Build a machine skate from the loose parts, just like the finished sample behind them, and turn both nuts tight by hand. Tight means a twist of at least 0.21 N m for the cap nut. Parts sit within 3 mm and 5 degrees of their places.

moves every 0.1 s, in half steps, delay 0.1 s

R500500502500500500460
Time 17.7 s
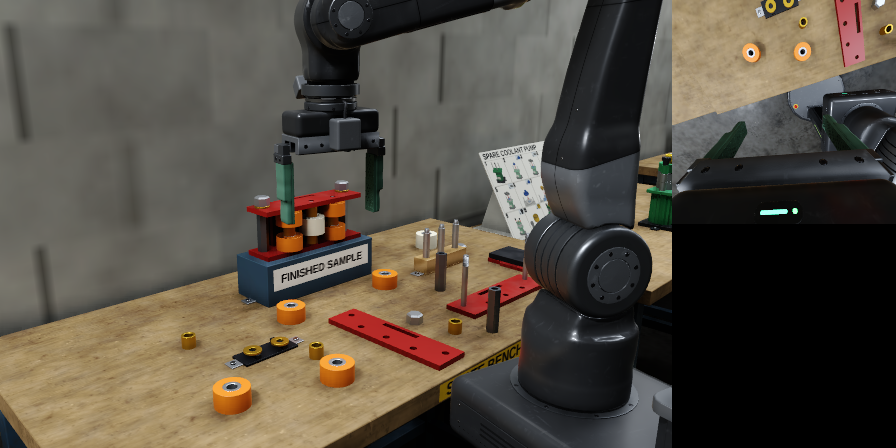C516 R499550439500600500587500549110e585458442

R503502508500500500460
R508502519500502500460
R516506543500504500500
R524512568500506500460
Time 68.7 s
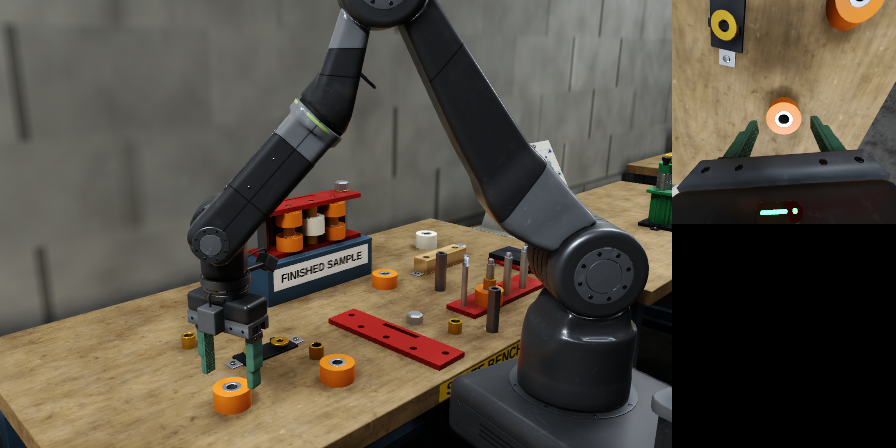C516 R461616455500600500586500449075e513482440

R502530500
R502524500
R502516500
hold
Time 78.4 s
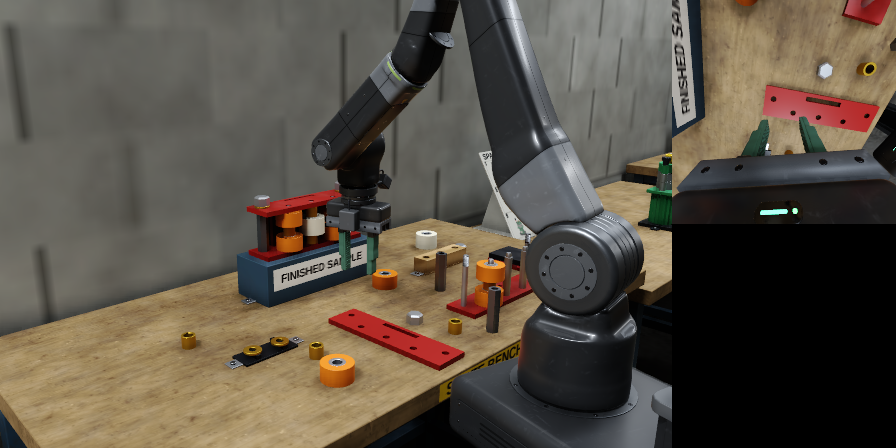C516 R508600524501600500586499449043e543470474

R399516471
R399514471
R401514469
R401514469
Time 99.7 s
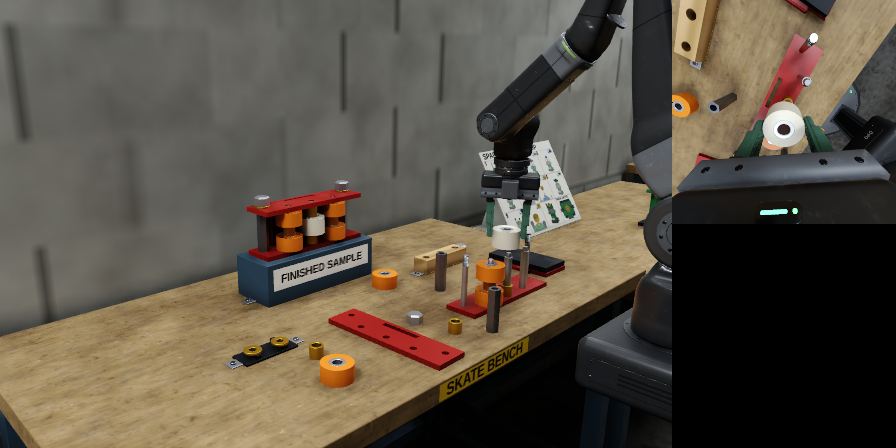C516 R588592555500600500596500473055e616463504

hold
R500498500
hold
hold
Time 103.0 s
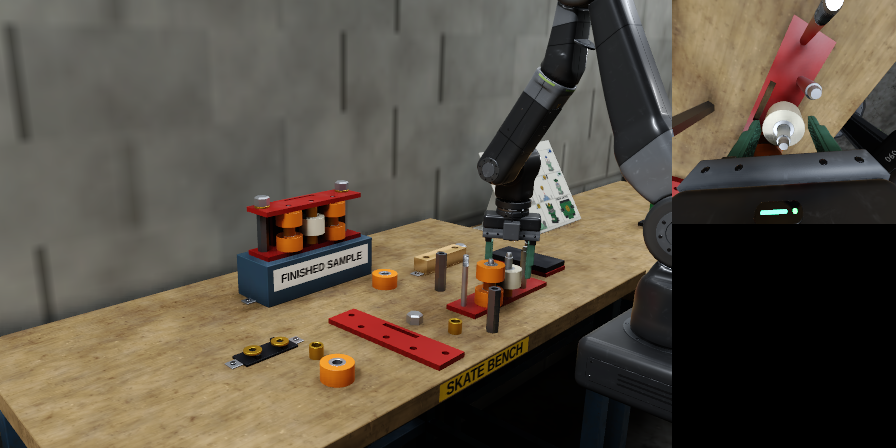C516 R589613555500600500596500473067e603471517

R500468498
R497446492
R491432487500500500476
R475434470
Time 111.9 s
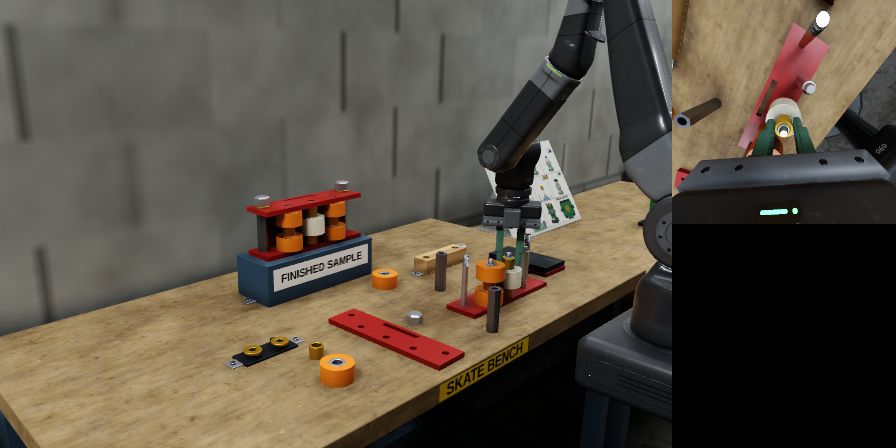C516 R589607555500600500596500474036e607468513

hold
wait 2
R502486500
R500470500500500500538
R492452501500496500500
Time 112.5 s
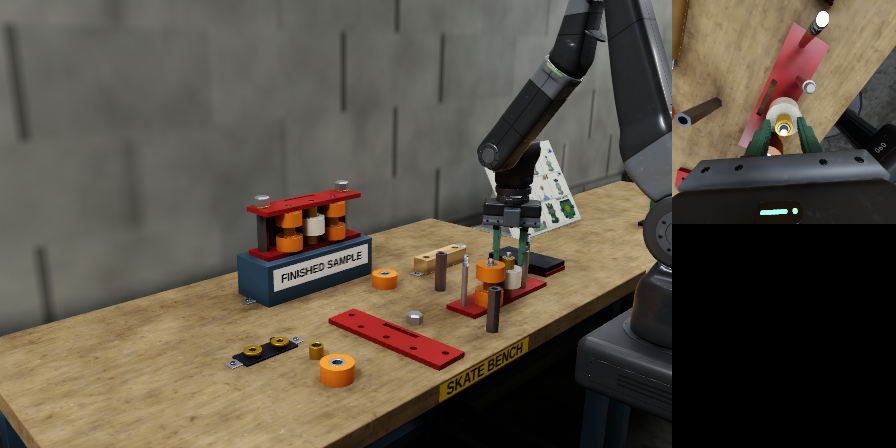C516 R589606555500600500596500474037e608467512

R478444504500488500500
R457456512500476500500
R437476520500464500500
R424492525500458500500
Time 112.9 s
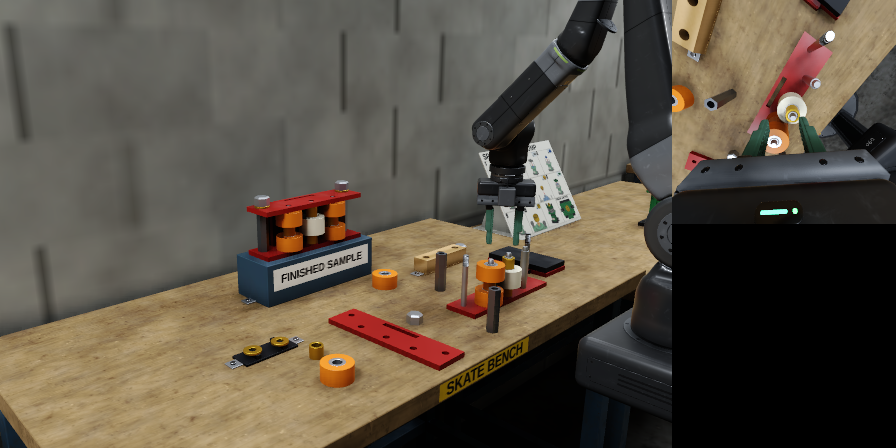C516 R584595557500600500599500483053e612464506

R420502525500454500500
R418508525500454500500
R416510525500454502500
R416512525500452502500
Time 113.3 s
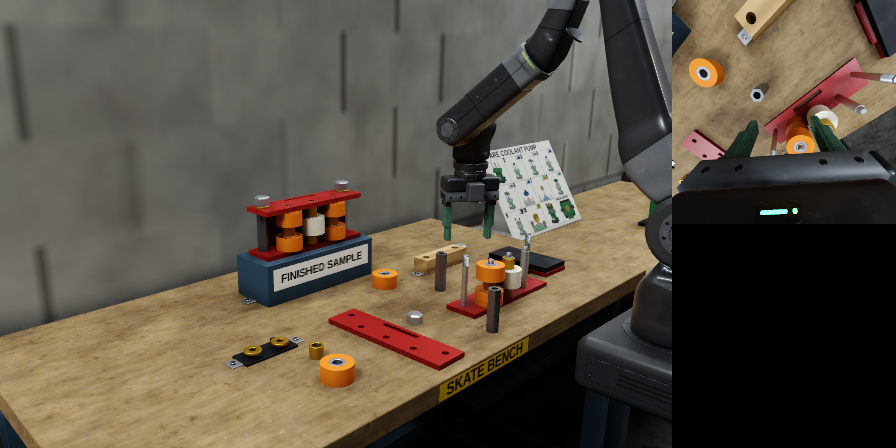C516 R569595562501600500599499513075e602469511

R418514525500452502500
R418516525500454500500
R418522525500454500500
R420534525500454502500
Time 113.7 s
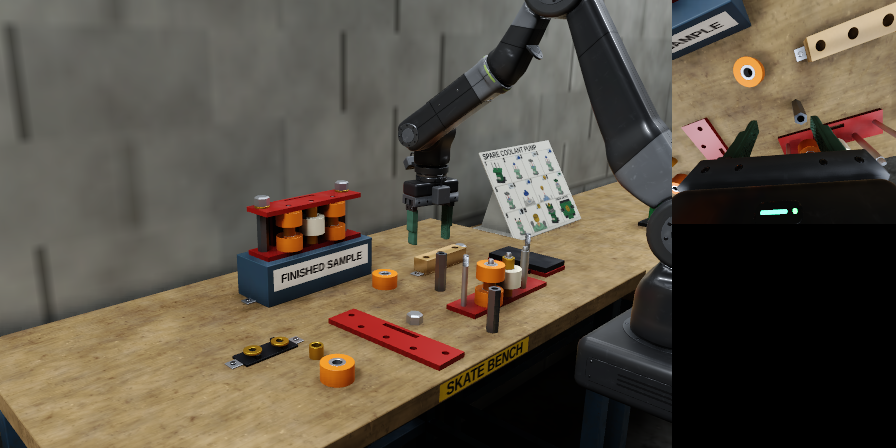C516 R547598569500600500586500551075e590476516

R422542523500456502500
R433550520502462502500
R449554514502472502500
R473544508500484502500
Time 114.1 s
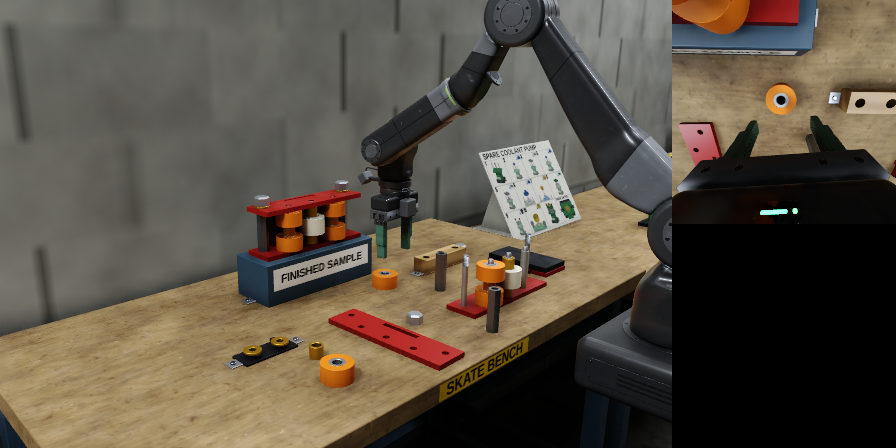C516 R530608574500600500564500577075e577488522

R490530503500492500500
R500514500
R500504500
hold
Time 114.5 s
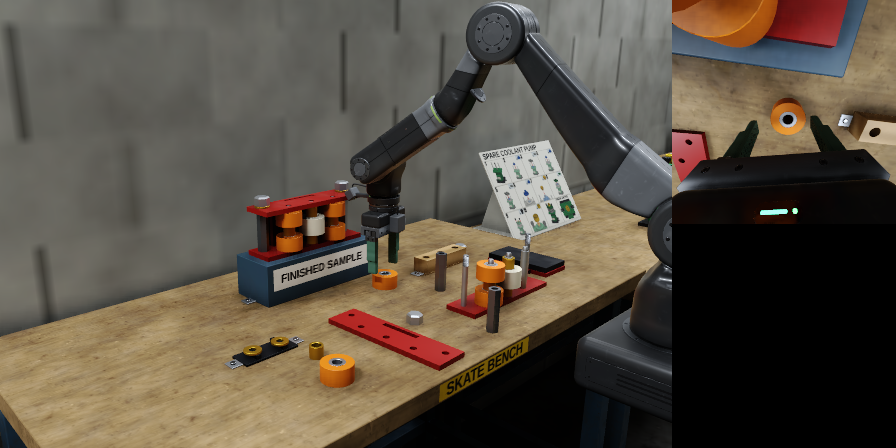C516 R526615575501600500558500582075e572493525

R502498500
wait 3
R504496500
hold
hold
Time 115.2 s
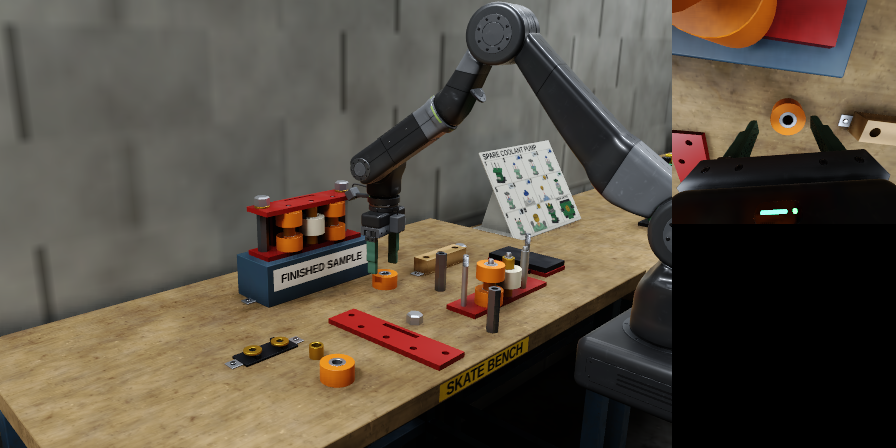C516 R526615575500600500558500582075e572493525

hold
R504504502
R506512503
R508522503
R506530501
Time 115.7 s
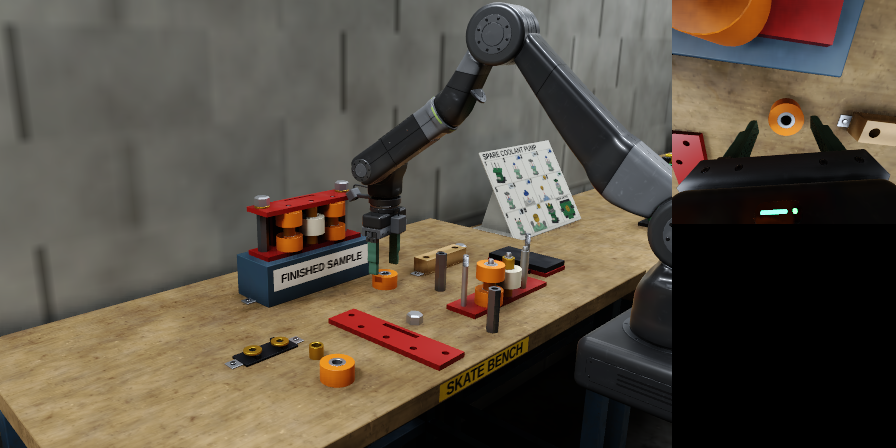C516 R527617576500600500558500582075e572494526

R504526502
R502518500
hold
hold
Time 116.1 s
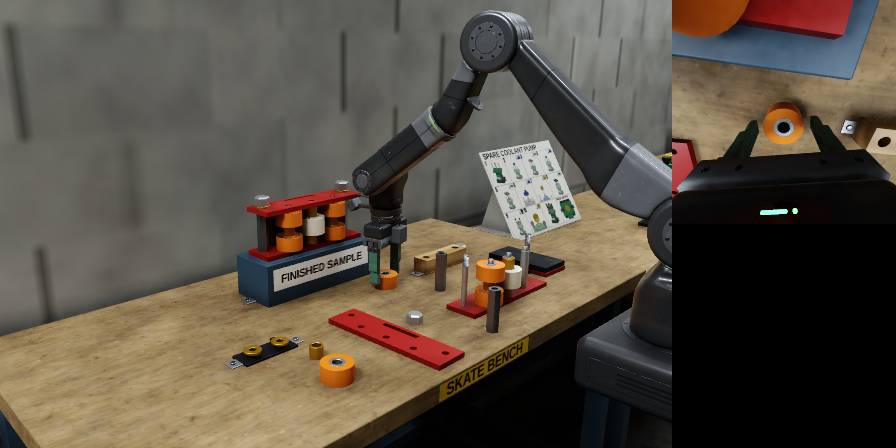C516 R527622576500600500558500582075e570497527

R502498500500500502460
R502500500500500502460
R502498500500500500460
R502498500500500500460
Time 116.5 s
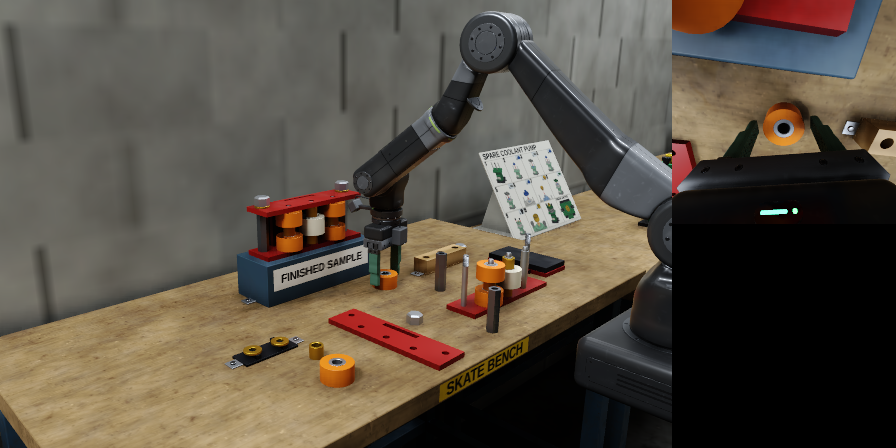C516 R527623576500600500558500582075e570497528

R502498500500500500460
R502498498500500500490
R502498498500500500490
R502498500500500500490
R502498500
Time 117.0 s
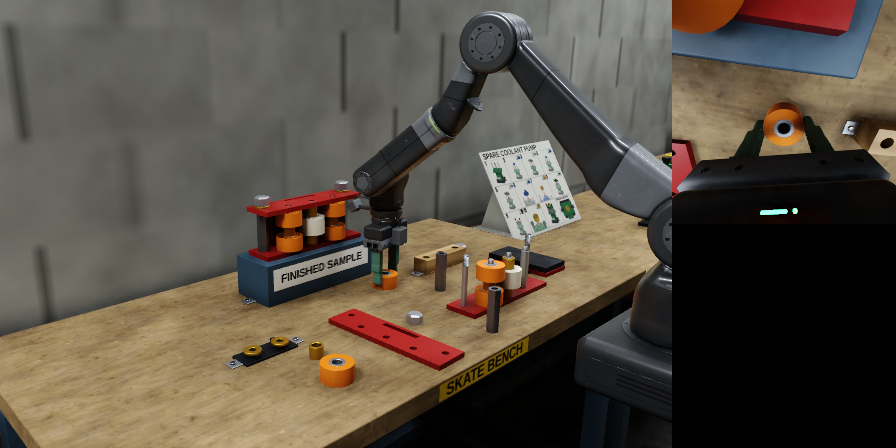C516 R527623576500600500558500582055e570497527

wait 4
R504486498
R508468497500498500500
R522444496500492500500
R540426495500484500500
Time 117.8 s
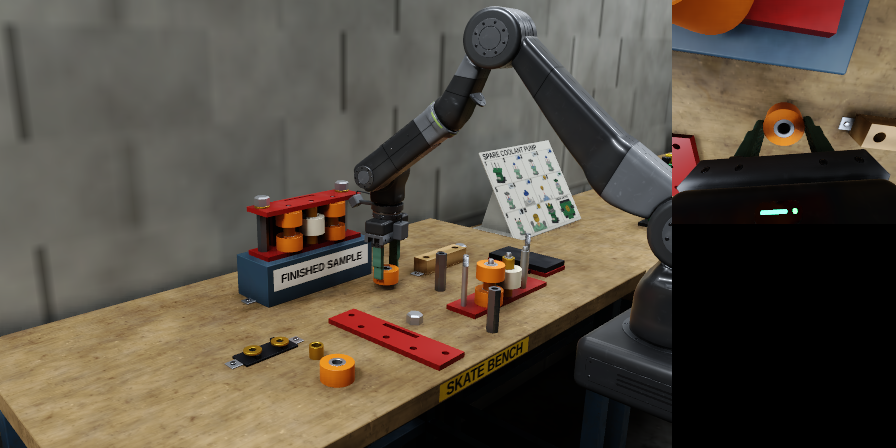C516 R528618576500600500557500582055e571495527

R556420493500476500500
R567424490500470500500
R577438489500466500500
R583454489500464500500
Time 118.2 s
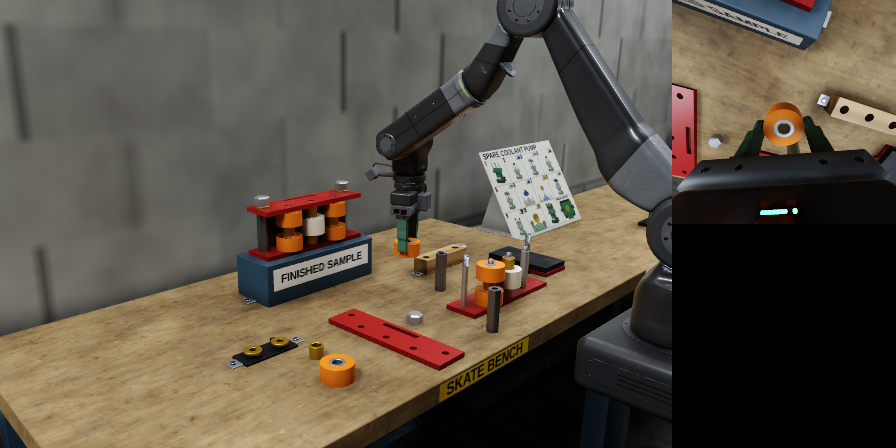C516 R541602574499600500539500592055e583482521

R587470488500464500500
R589482486500462498500
R591486486500460498500
R591486486500460500500
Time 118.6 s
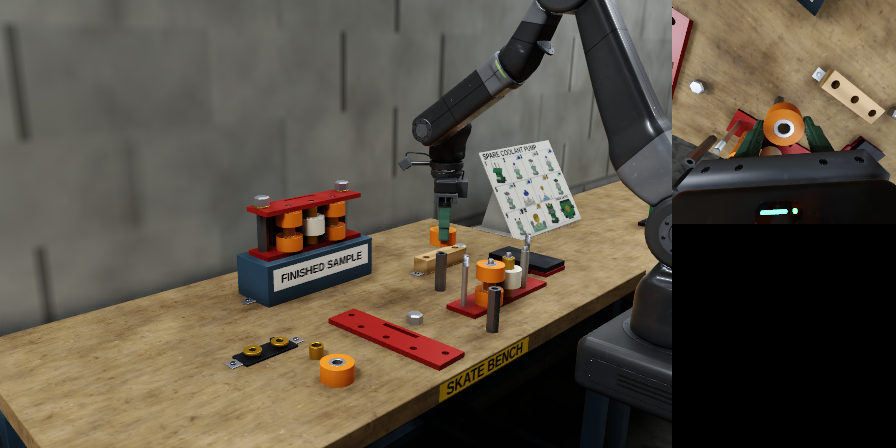C516 R560596571500600500511500599055e596473517

R591486486500460500500
R591486486500460498500
R589486486500460498500
R589486486500462500500
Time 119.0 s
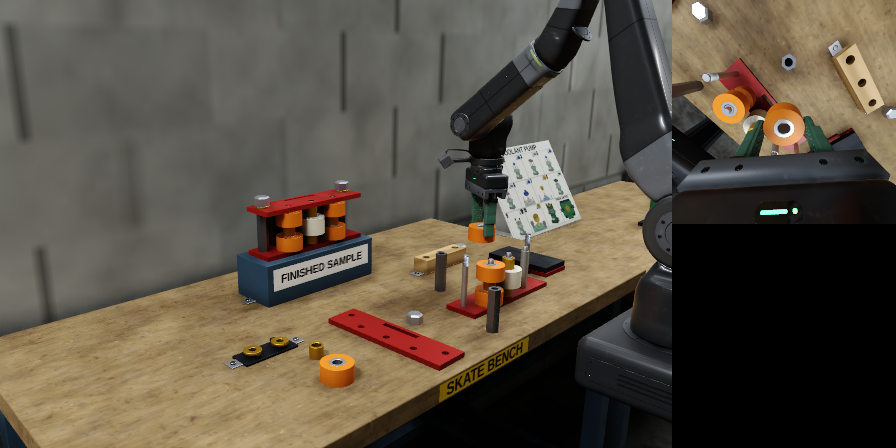C516 R580593569500600499480501598055e608468513

R585486487502464500500
R577486487502466498500
R555490491500474498500
R534494493500484500500
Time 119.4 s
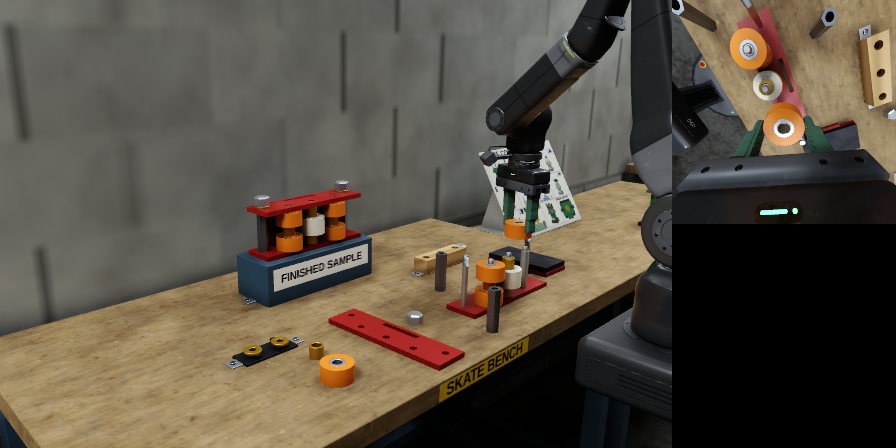C516 R598591566500600500455500589055e618464508

R516498497
hold
hold
hold
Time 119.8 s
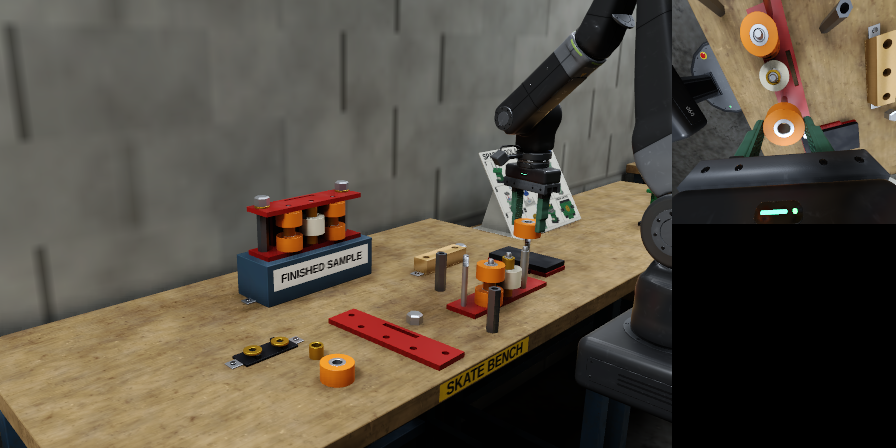C516 R601591566500600500451500587055e621463507

hold
hold
hold
R498498498
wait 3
R502506500
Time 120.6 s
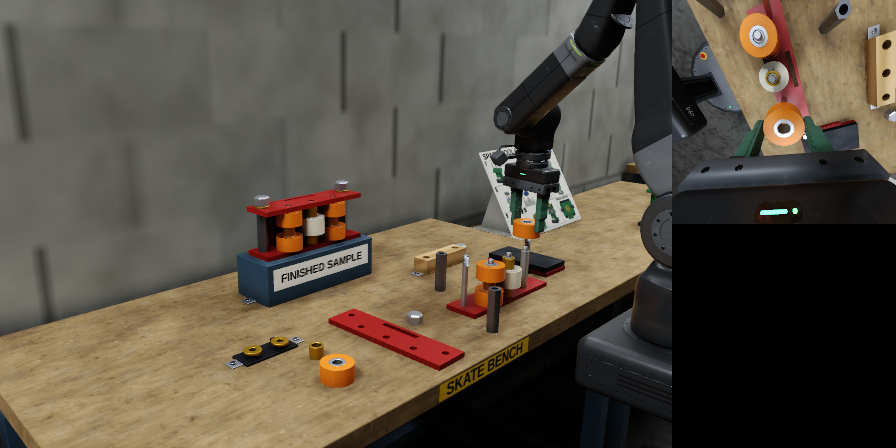C516 R601591566500600500451500587055e620463507

R502514500
R502524500
R500530500
R500532498
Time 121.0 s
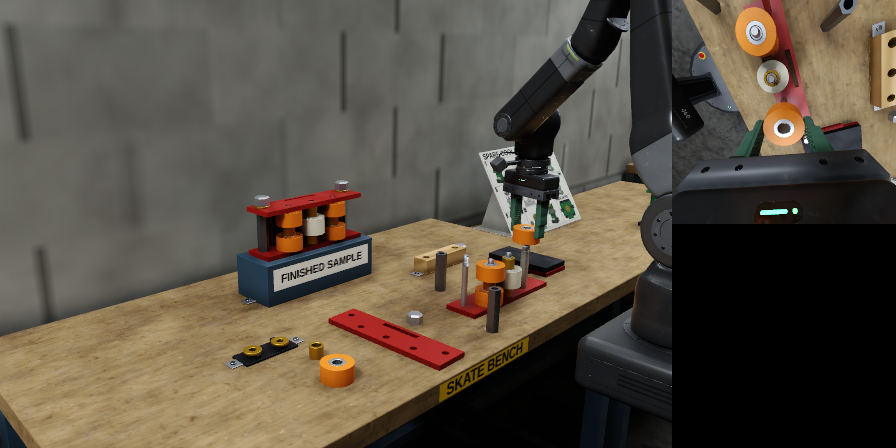C516 R601595566500600500451500587055e619464510

R502534498
R502542498
R500550498
R500556498
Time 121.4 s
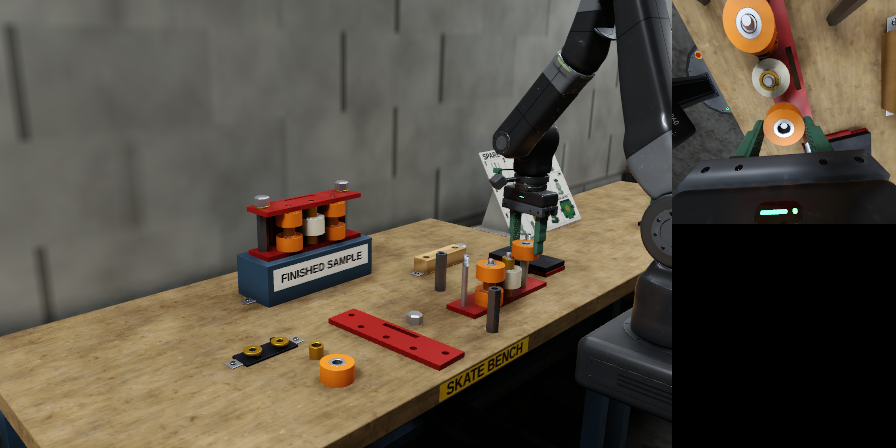C516 R601602566500600500451500587055e615467516

R502558500
R502554500
R500546498
R500530498
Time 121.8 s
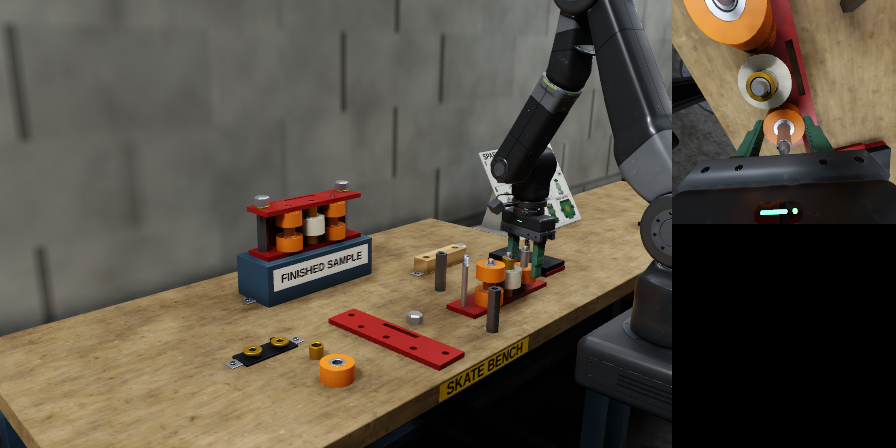C516 R601615566500600500451500587055e608473527

R502514498
hold
hold
R500498498
hold
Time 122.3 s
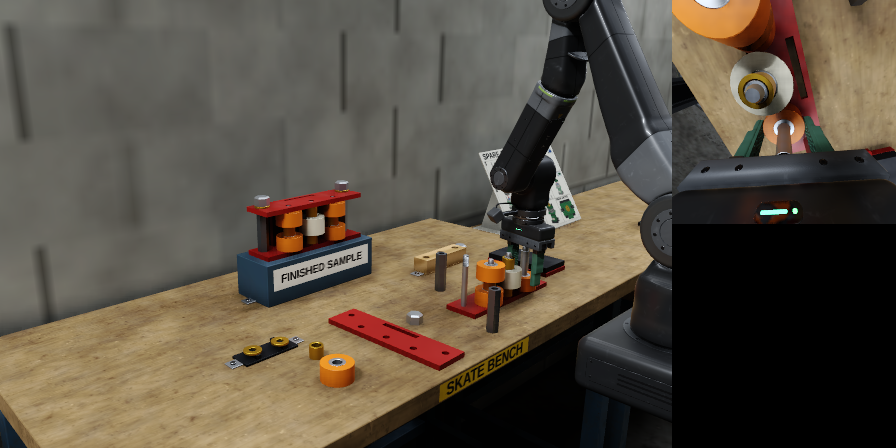C516 R601620566500600500451500587055e605476530

R500498498500500500512
hold
hold
hold
hold
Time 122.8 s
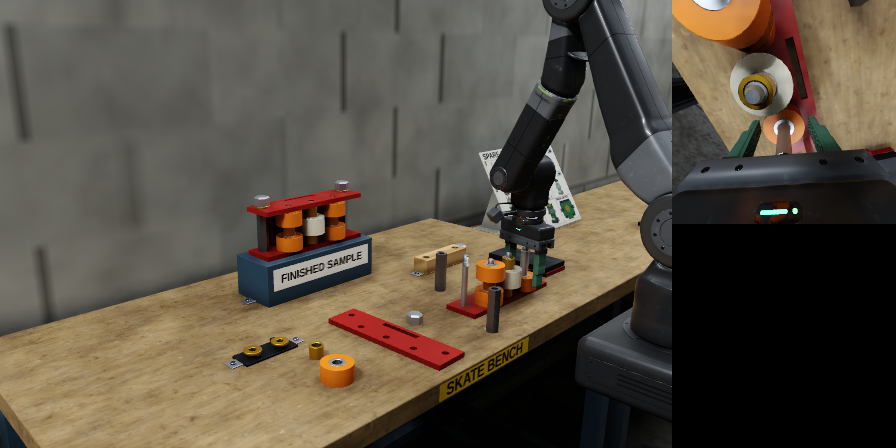C516 R601620566500600500451500587067e605476530

hold
R502488498
R502470498
R502444498
R500424498500500500476
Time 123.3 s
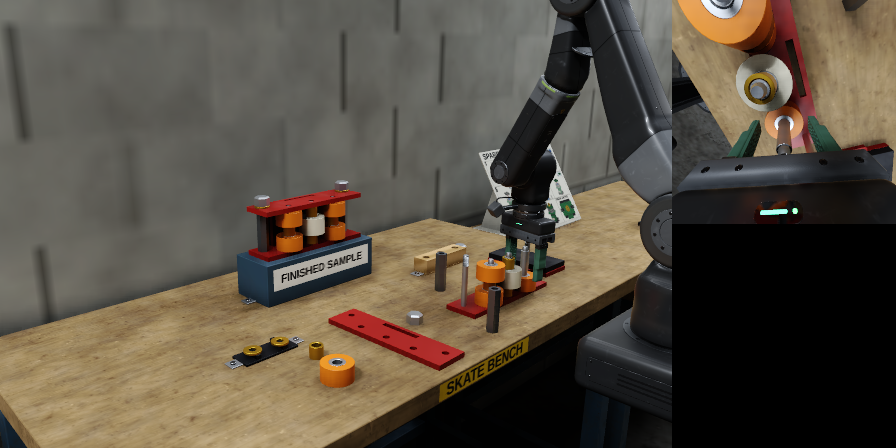C516 R601615566500600500451500587067e607474528

R489420491
R474428482
R453448466
R436468453
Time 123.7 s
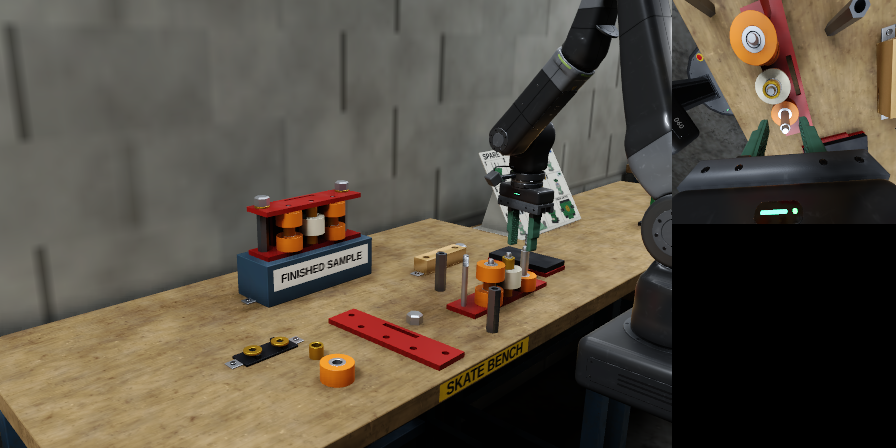C516 R597599563500600500451500587043e614466514

R423482447
R417488443
R415492441
R414494439
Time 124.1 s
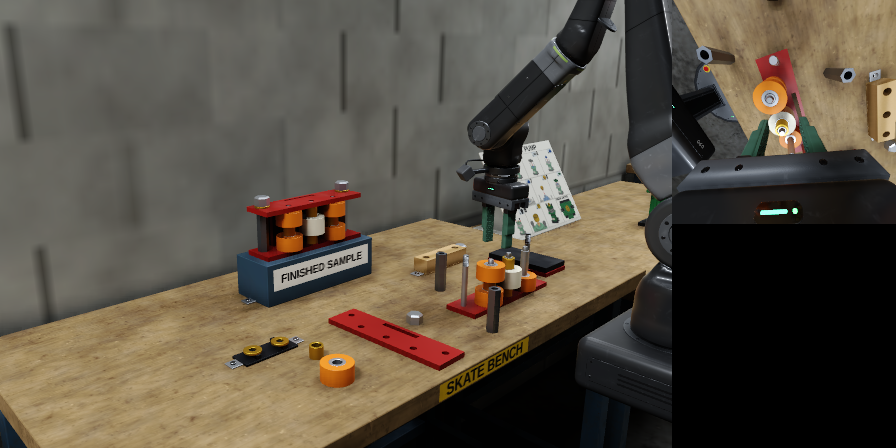C516 R580595551500600500451500587043e612464504

R414496439
R415500441
R415506441
R415512441
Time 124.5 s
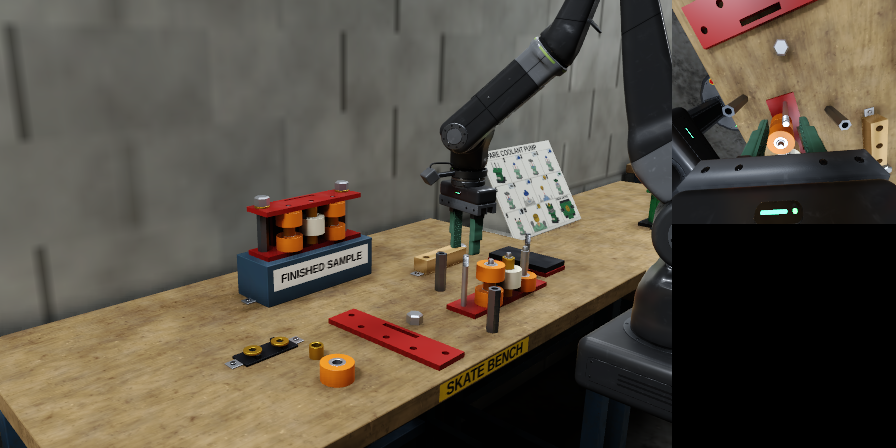C516 R561595539500600500451500587043e605465498

R415516443
R417520443
R417522443
R417522443
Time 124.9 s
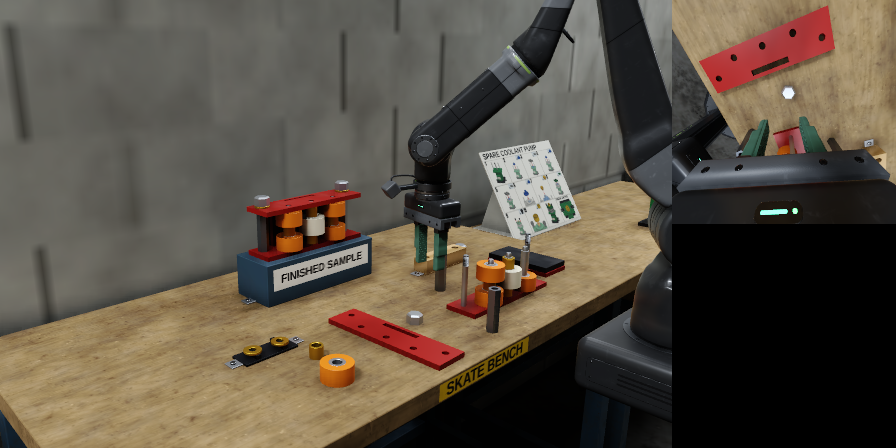C516 R542598526501600500451500587043e594468494

R417522443
R417520441
R417520443
R419520443
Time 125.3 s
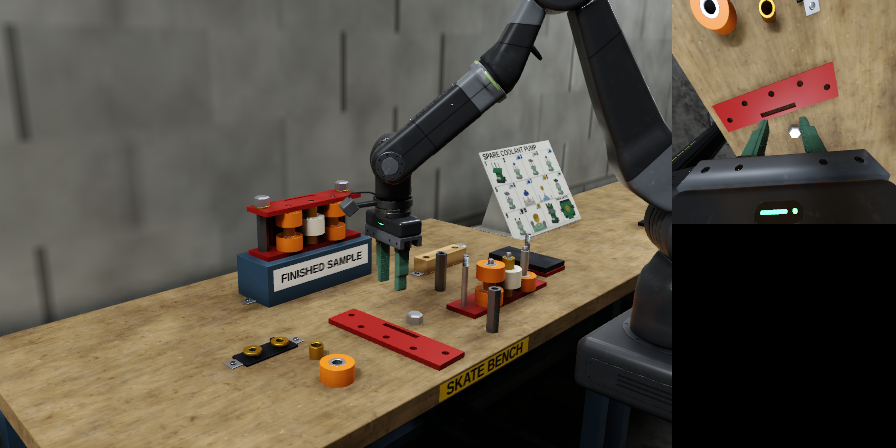C516 R523603513501600500451500587043e582475489

R419520443
R419520443
R419520445
R423522447
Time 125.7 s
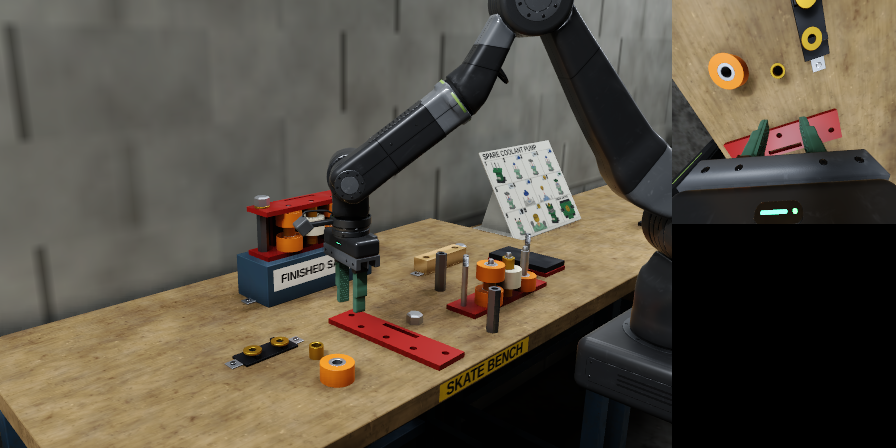C516 R504608500501600500451500587043e569483483

R438528455
R455534468
R474532482
R491524493
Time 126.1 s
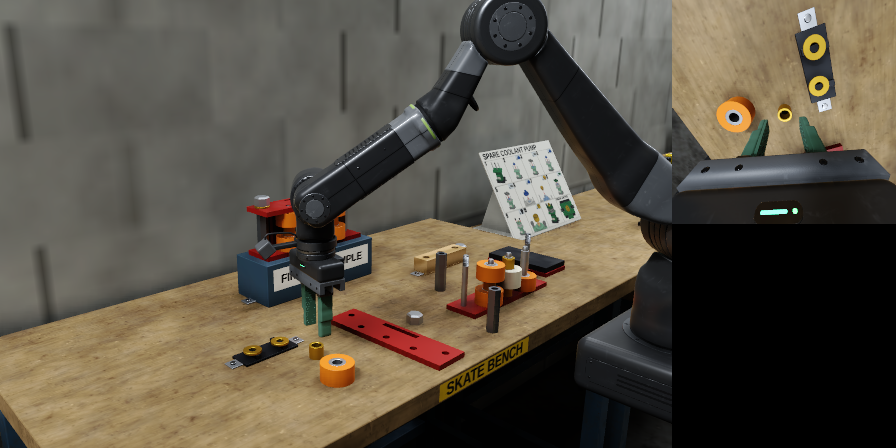C516 R492614492501600500451500587043e559492478

R500512498
hold
hold
hold
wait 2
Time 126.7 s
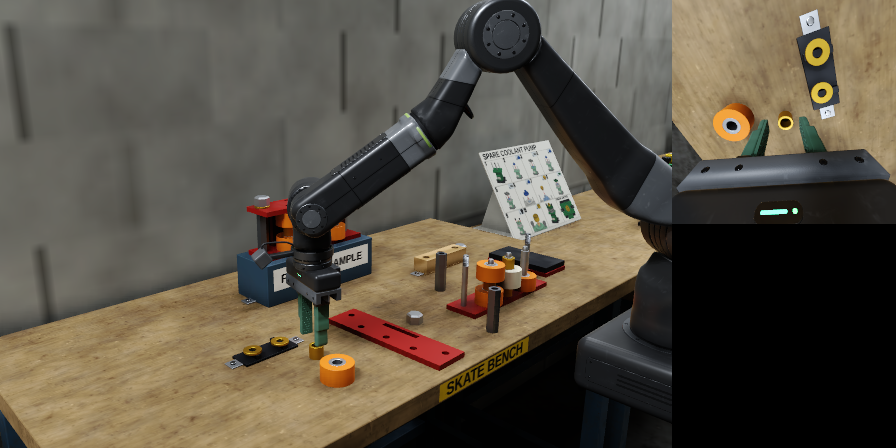C516 R490617491500600500451500587043e557495477

R504496500
hold
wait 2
R504504504
R507512507
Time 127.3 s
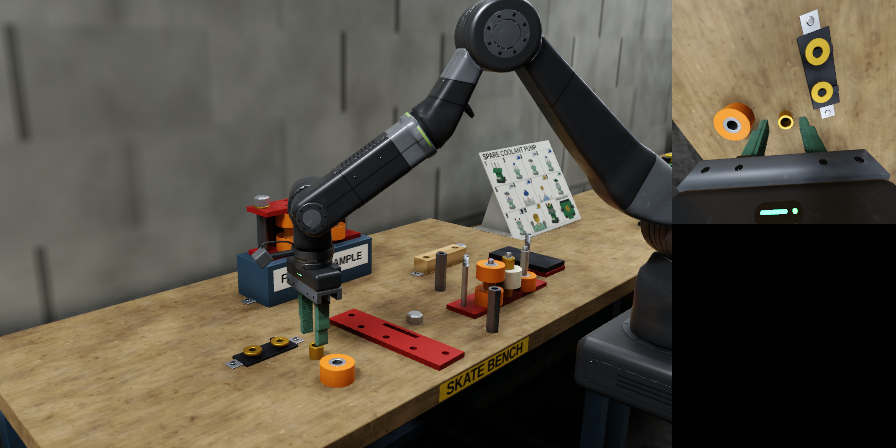C516 R491617491500600500451500587043e557495477

R508522505
R506528503
R502524502
R502518500
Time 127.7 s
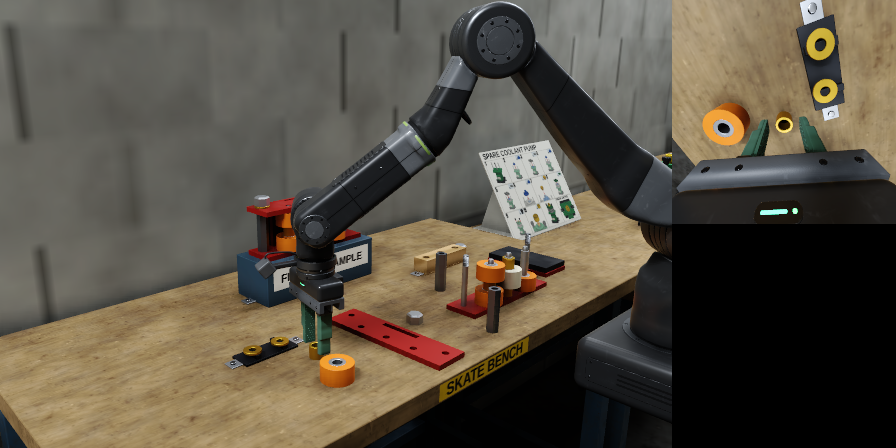C516 R492623492500600500451500587043e555497478

R502508500
hold
hold
R502498500500500500460
R502498500500500500460
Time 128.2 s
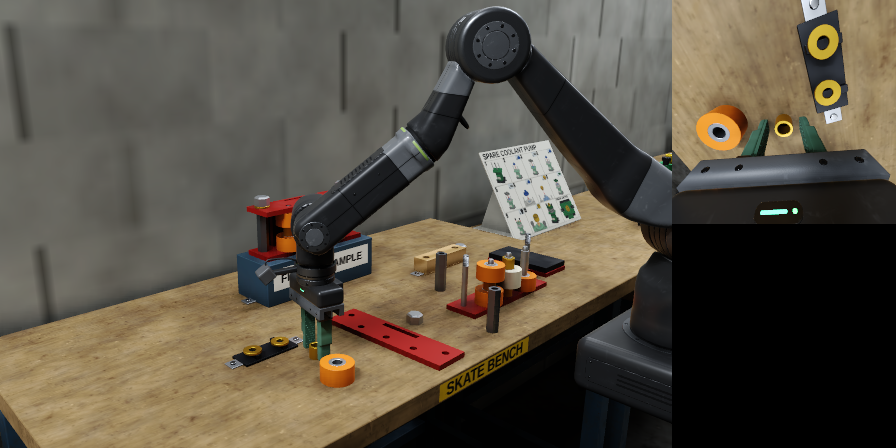C516 R492624492500600500451500587043e554498478

R502498500500500500460
R504498500500500500464
hold
hold
hold
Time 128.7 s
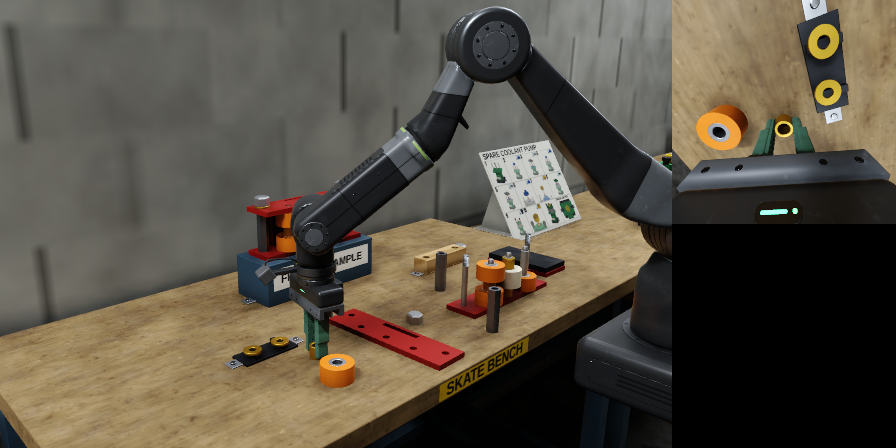C516 R492624492500600500451500587024e554498478

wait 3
R504486502
R508474505
R525462514
R542454526
R562454541
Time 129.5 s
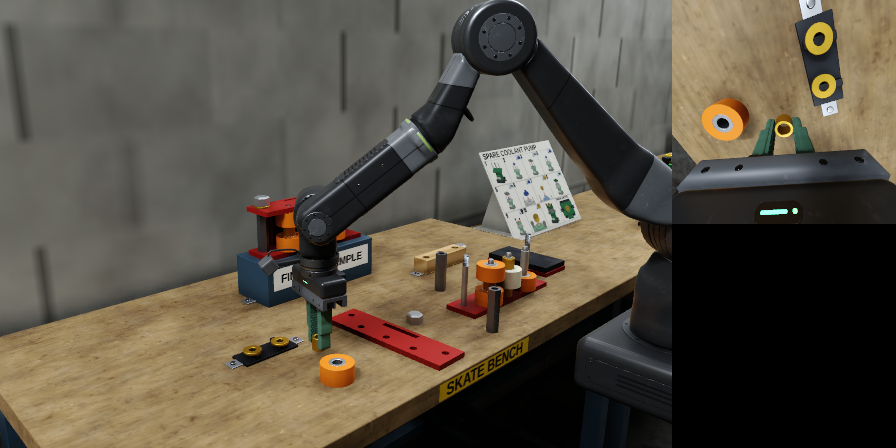C516 R494620494500600500451500587024e557495479

R577460551
R583464555
R585466555
R585466555
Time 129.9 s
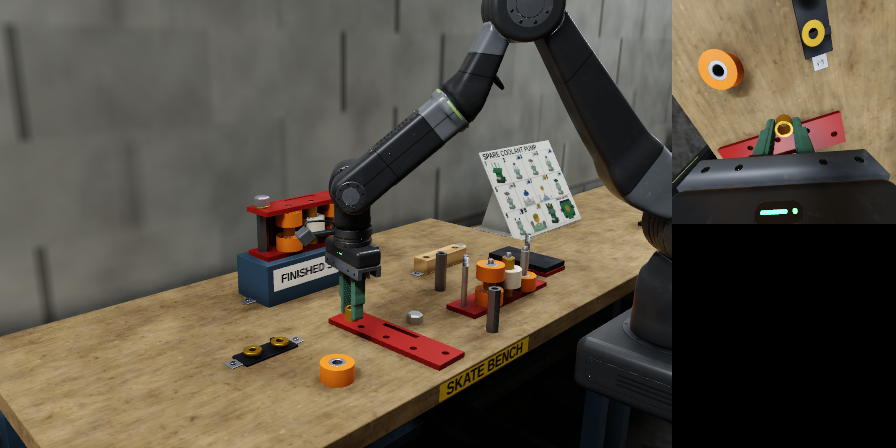C516 R509611504500600500451500587024e569484485

R585466555
R583466555
R583466555
R585466555
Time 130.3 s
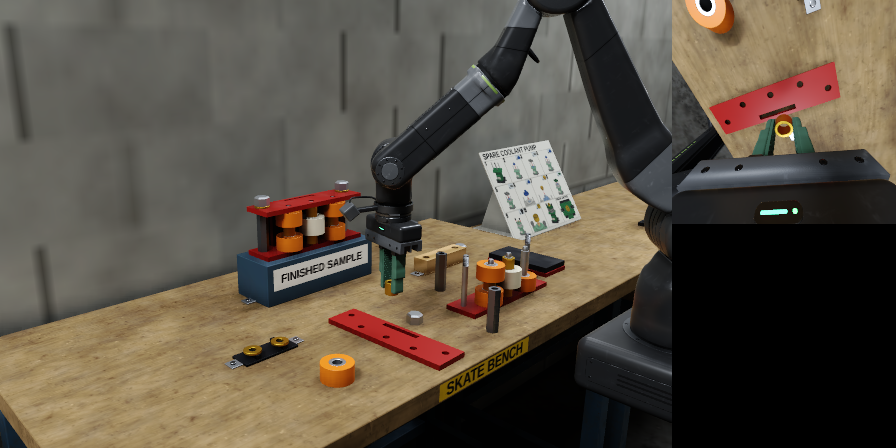C516 R527604517500600500451500587024e582474491

R585466555
R583466557
R583468557
R585474557
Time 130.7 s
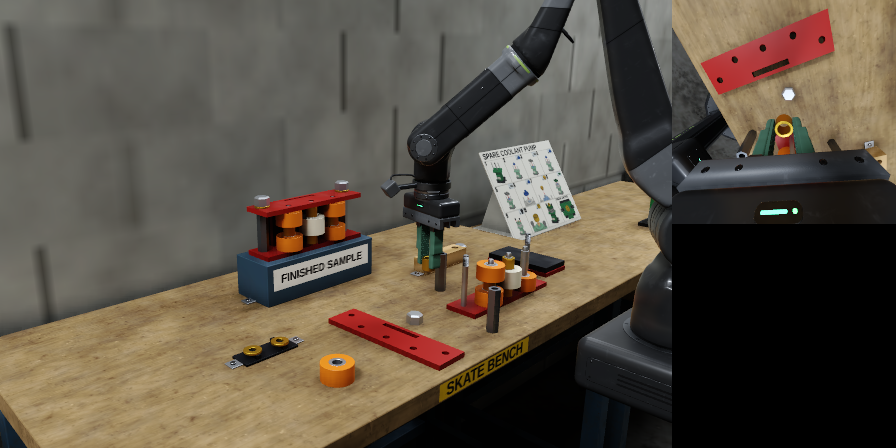C516 R546596529500600500451500587024e596468495

R587482557
R587490557
R587496559
R587502559
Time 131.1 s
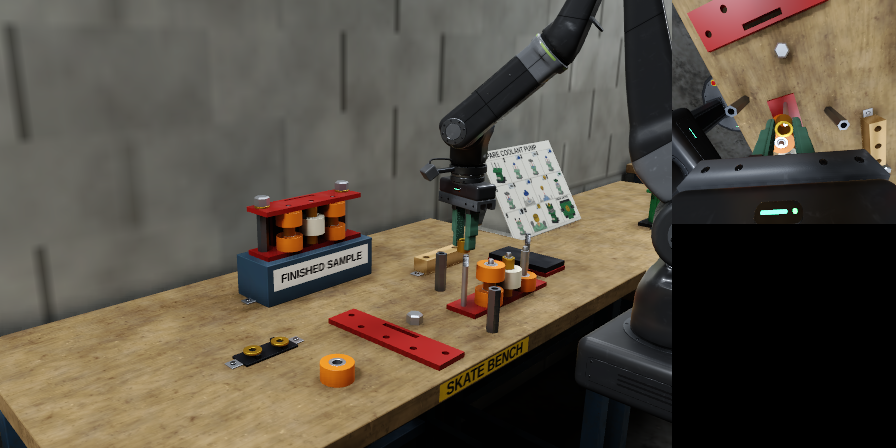C516 R565592541500600499451500587024e608464498

R587506559
R585506559
R585508559
R581508555
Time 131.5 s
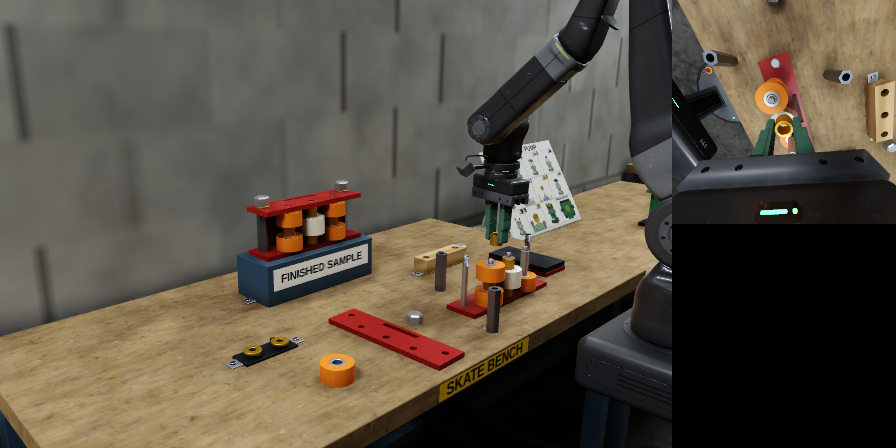C516 R581593553500600499451500587024e614463504

R573506550
R551504538
R532502523
R515500509
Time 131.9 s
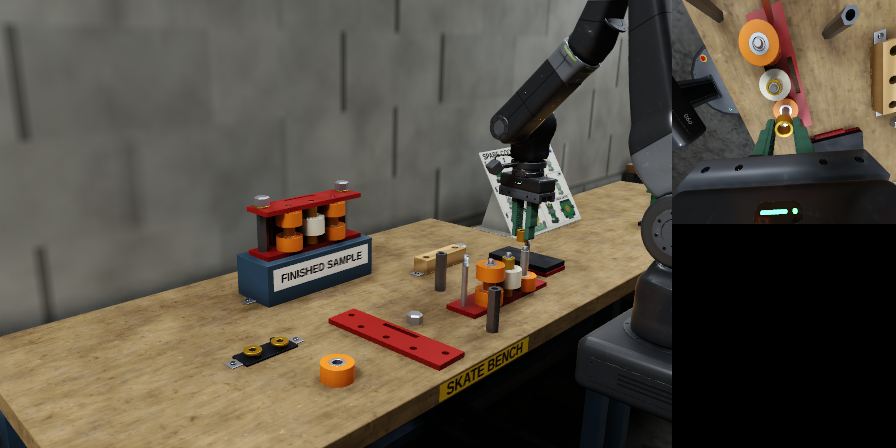C516 R598595564500600499451500587024e618464510

R504500502
hold
hold
hold
hold
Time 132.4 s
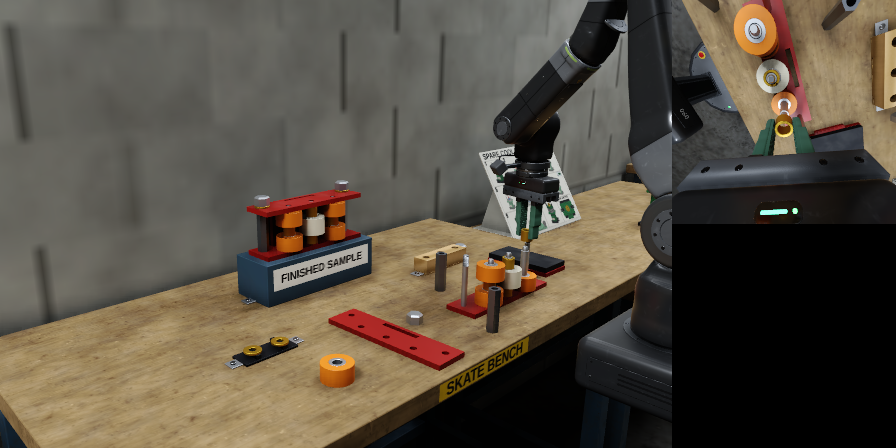C516 R601595566500600500451500587024e618464511

R498500498
hold
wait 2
R500506498
R500514498
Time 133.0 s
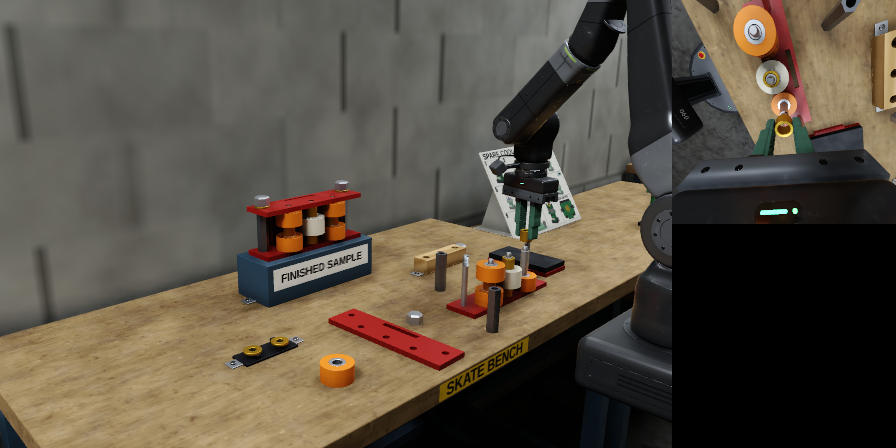C516 R601595566500600500451500587024e618464511

R502524498
R502530498
R500540500
R500550500
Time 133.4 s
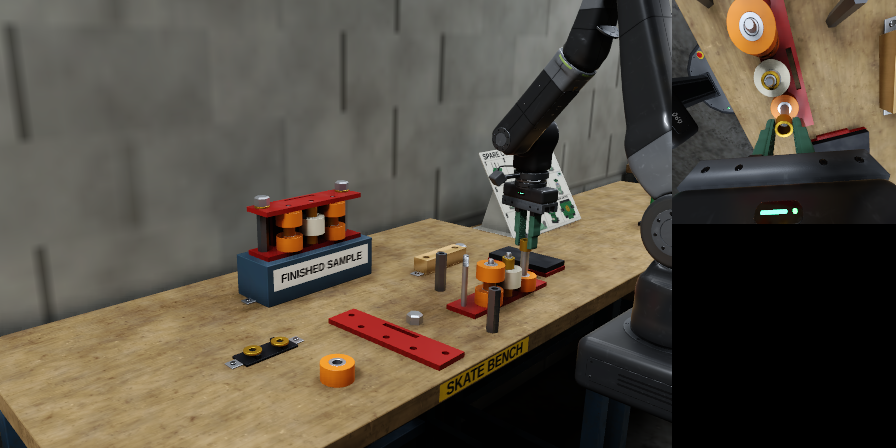C516 R601601566500600500451501587024e615466515

R500554498
R502550498
R502534498
R500516498
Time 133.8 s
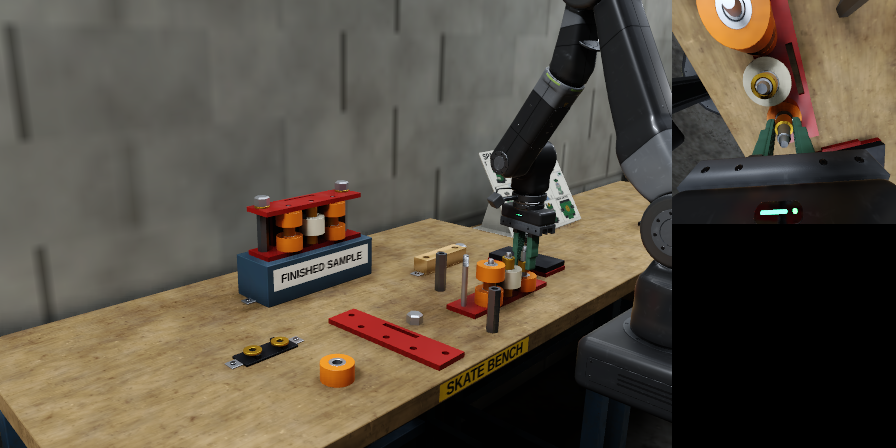C516 R601613566500600499451501587024e609471524

R500504498
hold
hold
R502500498500500500513
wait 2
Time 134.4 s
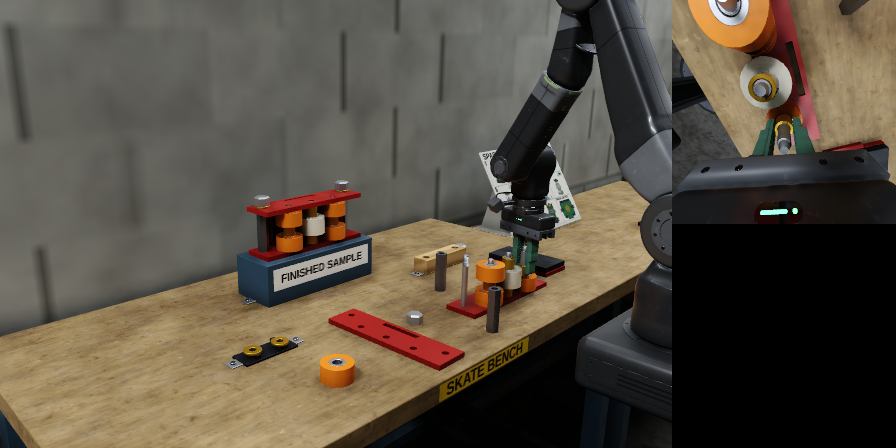C516 R601614566500600500451500587024e608473526

hold
hold
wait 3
R500484500
R500466498
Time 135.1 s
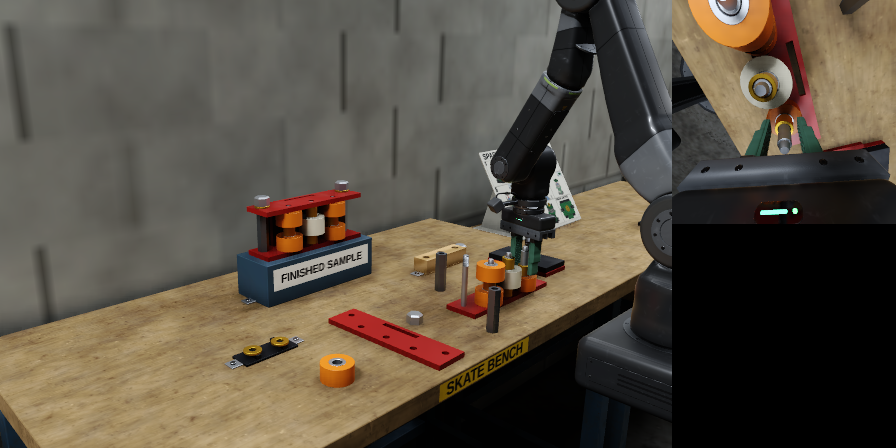C516 R601614566500600500451500587037e608473526

R497444494
R491428489500500500537
R471434472
R452452454
